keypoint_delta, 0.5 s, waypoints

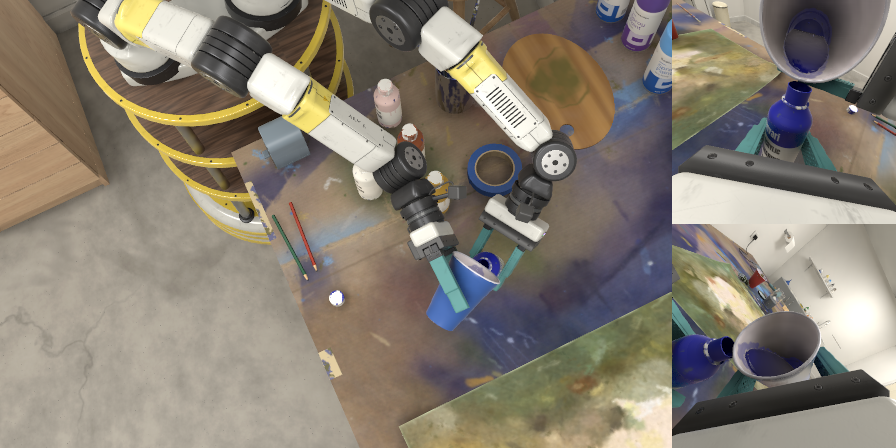R 47 1299 309, 40 21 -89, -26 -91 -33, 78. L 87 1405 385, -46 63 -62, -80 1 60, 53. Camera 1517, -13 93 33, 99 14 0

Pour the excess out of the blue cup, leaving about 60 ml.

R501499501494492493502496503 L499500500505500496498498502
